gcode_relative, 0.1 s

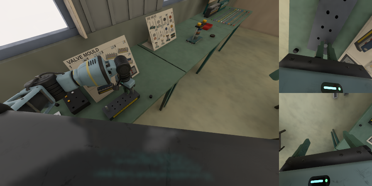R 344 -392 402, 0 0 -100, 0 100 0, 110. L 472 130 78, -1 0 -100, 50 87 -1, 12. Base. Head 6 55. Camera 128 8 575, 56 6 -82, 11 -99 0

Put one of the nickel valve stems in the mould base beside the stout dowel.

T2 G91 G1 X0.5 Y-0.2 Z-0.3 A0.0 B0.0 C0.0 S0.0
